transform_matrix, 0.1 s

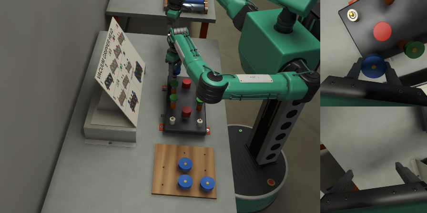R 402 -402 170, 0 0 -100, 61 79 0, 110. L 470 -149 101, 0 1 -100, 81 59 1, 54. Base. Camera 945 1016 1151, -23 -65 -72, -96 28 5
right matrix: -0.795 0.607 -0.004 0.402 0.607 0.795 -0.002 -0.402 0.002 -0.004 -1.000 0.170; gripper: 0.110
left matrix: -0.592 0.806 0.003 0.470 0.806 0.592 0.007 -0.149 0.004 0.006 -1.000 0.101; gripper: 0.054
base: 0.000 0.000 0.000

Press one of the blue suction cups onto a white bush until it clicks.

right matrix: -0.795 0.607 -0.004 0.402 0.607 0.795 -0.001 -0.402 0.002 -0.003 -1.000 0.170
left matrix: -0.592 0.806 0.002 0.470 0.806 0.592 0.006 -0.148 0.004 0.006 -1.000 0.102; gripper: 0.046
